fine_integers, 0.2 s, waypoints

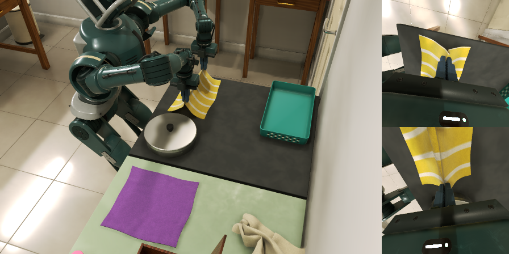R 328 -24 84, 2 0 -100, 100 -8 2, 3. L 351 215 83, 0 0 -100, 99 -11 0, 3. Base. Camera 650 -1132 1057, -19 69 -70, 97 24 -2
32758,-2431,8398,22976,21280,229,280,35143,21484,8335,-23363,-20991,70,255,0,0,0

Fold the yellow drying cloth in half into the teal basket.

33037,-2437,12789,23000,21199,178,540,35446,21364,12829,-23324,-20954,54,508,4,-3,3
